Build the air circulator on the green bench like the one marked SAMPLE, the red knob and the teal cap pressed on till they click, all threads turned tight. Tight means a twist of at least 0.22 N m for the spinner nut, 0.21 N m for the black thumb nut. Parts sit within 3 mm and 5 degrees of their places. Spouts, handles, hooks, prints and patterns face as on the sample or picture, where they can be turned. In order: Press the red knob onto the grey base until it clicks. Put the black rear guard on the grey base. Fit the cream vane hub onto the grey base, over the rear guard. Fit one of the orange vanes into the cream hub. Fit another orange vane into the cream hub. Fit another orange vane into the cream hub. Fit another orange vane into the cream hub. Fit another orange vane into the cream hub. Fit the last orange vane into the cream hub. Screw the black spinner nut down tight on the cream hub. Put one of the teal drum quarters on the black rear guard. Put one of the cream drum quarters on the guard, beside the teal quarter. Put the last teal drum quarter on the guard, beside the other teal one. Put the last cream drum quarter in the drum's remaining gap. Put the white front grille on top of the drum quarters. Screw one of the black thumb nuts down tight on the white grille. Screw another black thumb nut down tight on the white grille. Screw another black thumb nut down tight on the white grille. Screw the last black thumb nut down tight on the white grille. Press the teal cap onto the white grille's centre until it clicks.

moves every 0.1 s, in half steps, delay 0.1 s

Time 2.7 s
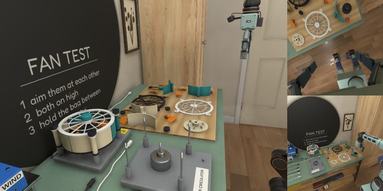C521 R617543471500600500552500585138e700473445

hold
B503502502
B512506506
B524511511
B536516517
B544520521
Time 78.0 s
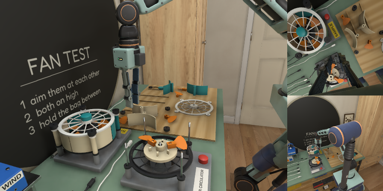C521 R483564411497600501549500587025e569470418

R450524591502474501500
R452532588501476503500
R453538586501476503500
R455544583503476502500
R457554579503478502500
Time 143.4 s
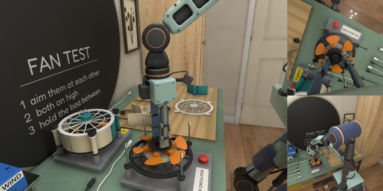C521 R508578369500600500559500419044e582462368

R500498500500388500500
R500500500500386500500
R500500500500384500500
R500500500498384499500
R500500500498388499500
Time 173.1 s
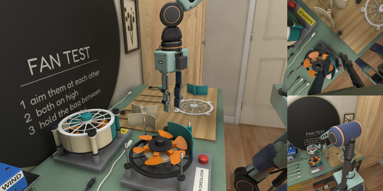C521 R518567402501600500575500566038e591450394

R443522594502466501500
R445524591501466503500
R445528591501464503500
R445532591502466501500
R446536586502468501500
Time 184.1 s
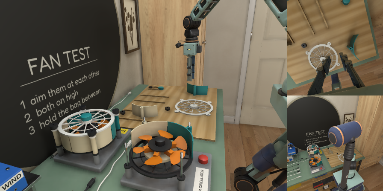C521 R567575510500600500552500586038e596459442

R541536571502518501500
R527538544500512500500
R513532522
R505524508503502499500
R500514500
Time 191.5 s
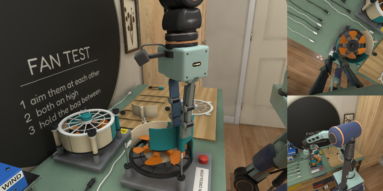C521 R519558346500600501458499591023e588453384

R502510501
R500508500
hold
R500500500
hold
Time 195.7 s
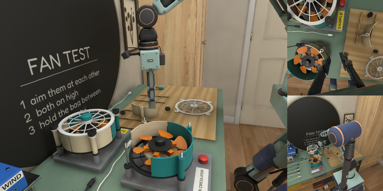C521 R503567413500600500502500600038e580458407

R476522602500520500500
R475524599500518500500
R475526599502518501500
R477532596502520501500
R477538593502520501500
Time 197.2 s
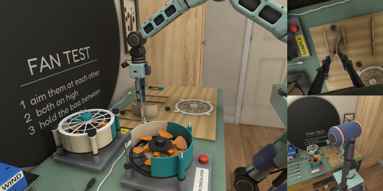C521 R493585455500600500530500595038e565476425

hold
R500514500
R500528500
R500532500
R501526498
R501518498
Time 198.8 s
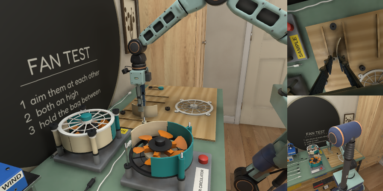C521 R493592455500600500530500595023e563480425

hold
R500484500
R499464497
R498436487500504500500
R497416475500508500500
R497410454501512498500
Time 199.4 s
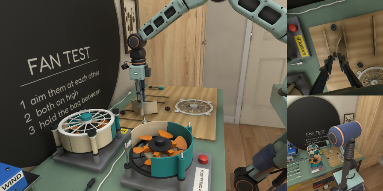C521 R493580452499600500533500594023e567473422

R495416434501514498500
R493426419500518500500
R491438410498522499500
R491446403498524499500
R492454402500524500500
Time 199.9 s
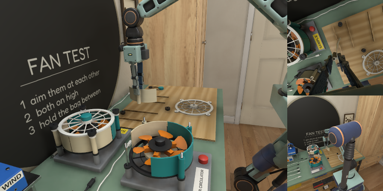C521 R491560430500600500550500587023e572465410

R492460397500524500500
R491466394498526499500
R490472396498526499500
R491476394498526499500
R491480392500526500500
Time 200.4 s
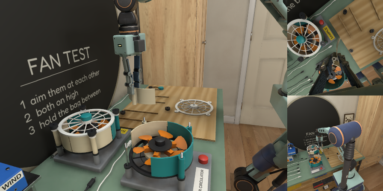C521 R488552404500600500567500574023e573462396

R492484390500526500500
R490490389500526500500
R491496392497526501500
R491504392497526501500
R491512399500524500500
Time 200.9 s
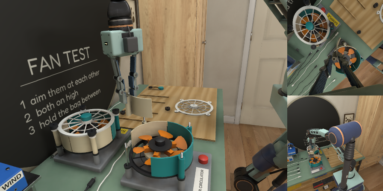C521 R485549371500600500585500553023e571467383

R492522420500520500500
R496530449499514502500
R498528476
R500522493
R500514500
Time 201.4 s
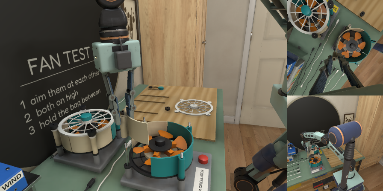C521 R484555358500600500590500543023e569471377

R501506503
R502502501
R500500500
hold
hold
hold
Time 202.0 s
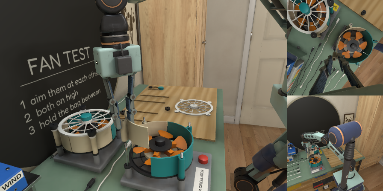C521 R484557358500600500590500543023e569471377

R502506501
R502510501499502502500
R500512500
R500510500
R500510500
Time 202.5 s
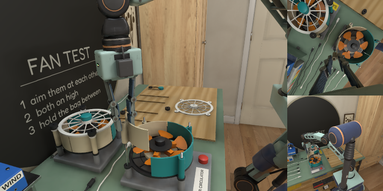C521 R484559358499600499591501542023e569471377

R500508500
hold
hold
hold
R500514500
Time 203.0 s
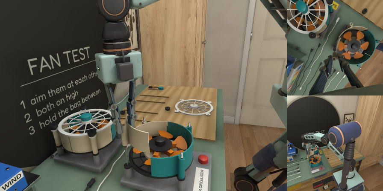C521 R484560358499600499591501542023e569471377

R498530499501498498500
R498546499
R498552499
R500554500
R500548500
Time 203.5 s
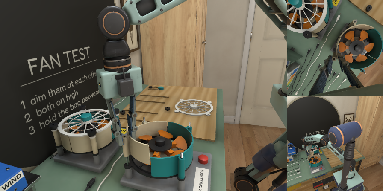C521 R484572358500600500590500543023e566475375

R500534500
R500522500
R500512500
R500506500
R500502500
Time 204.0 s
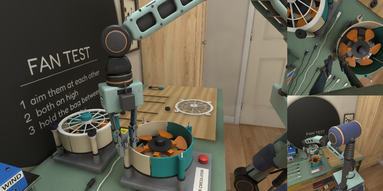C521 R484578358500600500590500543023e564477375

hold
hold
R500500500500500500511
hold
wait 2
R500492500
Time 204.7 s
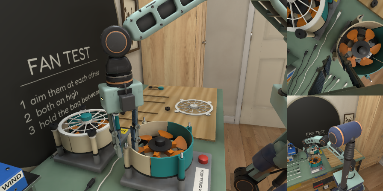C521 R484578358500600500590500543034e564477375

R500478500
R500460500500500500517
R499444502
R508446514
R522462537
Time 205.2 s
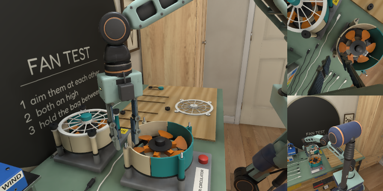C521 R485567359499600500590500543051e567473376

R538478560
R552488580
R558496589501498498500
R560502594
R557506591500498500500
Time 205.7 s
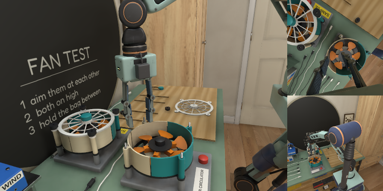C521 R497564378499600500590501544051e579459386

R558508593
R557510591501498498500
R556514592
R558514593
R560514594501498498500
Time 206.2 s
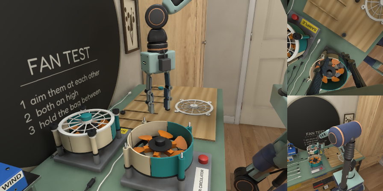C521 R513568404499600500589501545051e589451396

R559516592
R557518591
R558518593
R557520591501498498500
R559522592
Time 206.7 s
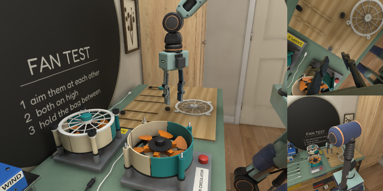C521 R530572429500600500589500546051e595448405

R557524591
R557524591500498500500
R557526591
R557528591
R557530591501498498500
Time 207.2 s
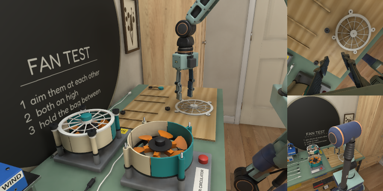C521 R546579454500600499588501548051e596449416

R555534587
R552540585
R545542569
R530542546
R516536524
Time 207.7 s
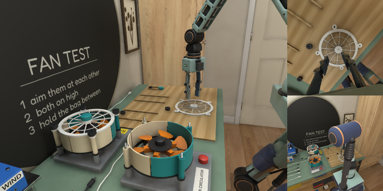C521 R561591476500600499587500548051e593455430

R507526509
R501516503502498501500
R498508499
R498504499
R500502500
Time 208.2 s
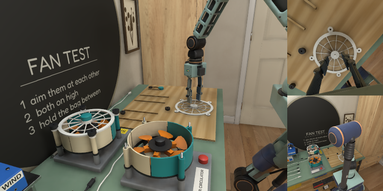C521 R562595478500600500587500549051e591457432

hold
hold
hold
R500514500
R500526500
R501528498
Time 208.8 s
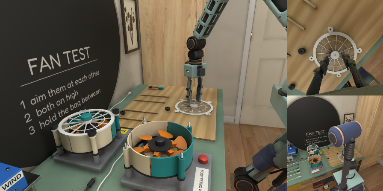C521 R562597478500600500587500549051e590458434

R501522498
R498514499
R498508499
hold
hold
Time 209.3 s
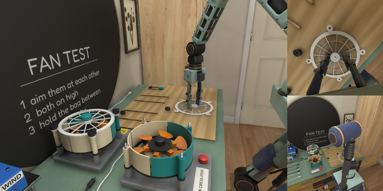C521 R562602477500600500587500549051e589460435

R500500500500500500460
R500500500500500500460
R500500500500500500460
R499500502500500500460
R499500502500500500463
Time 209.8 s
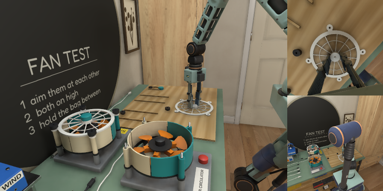C521 R561602478500600500587500549036e589460435

R500500500
hold
hold
R500484500
R500466500
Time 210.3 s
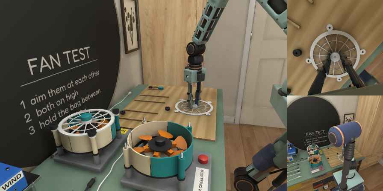C521 R561601478500600500587500549036e589460435

R499452497
R495444490
R484440465
R470440438
R461446421
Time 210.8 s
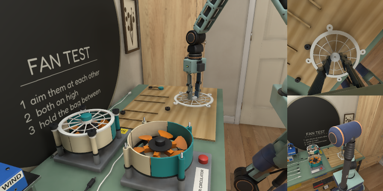C521 R558585470500600500587500549036e596451424

R458450414
R456454410
R454458409
R455462408
R455462408
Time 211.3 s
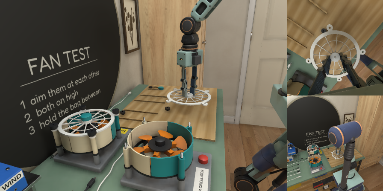C521 R544572443500600500587500549036e601446410

R455464405
R454466407
R454468407498498499500
R453468404
R453472404
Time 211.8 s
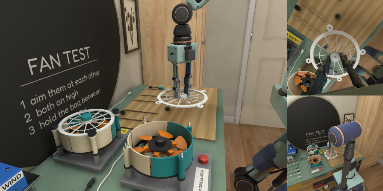C521 R531563416501600500587499550036e602445401

R455474405
R454474402
R454474402
R453478404
R452482401
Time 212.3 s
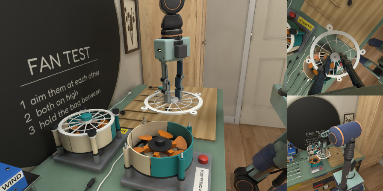C521 R518556390501600500587499550036e597447394

R452488401499498502500
R455494405
R464506424
R475520448e474520473
R486536473e479516480
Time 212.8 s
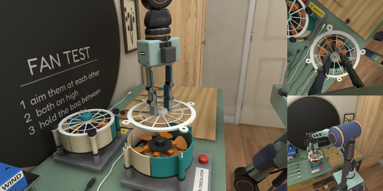C521 R508558369501600500586499551036e587453386

R495546492
R501540503
R502524501
R500514500
R500508500
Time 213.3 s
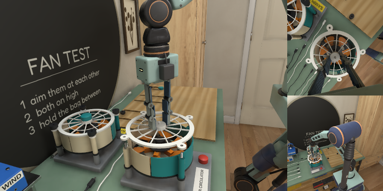C521 R508566369500600500586500551036e584456384

hold
hold
R500500500
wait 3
R500504500
R500510500501500498500
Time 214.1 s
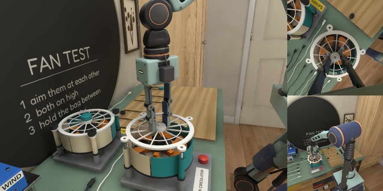C521 R508566369500600500586500551036e584456384

R500512500
R500510500
R500508500
R500508500
hold
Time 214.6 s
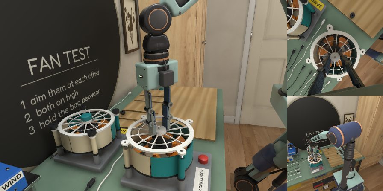C521 R508570369501600500586499551036e582457384

hold
hold
R500506500
R500512500499500502500
R500514500
R500510500
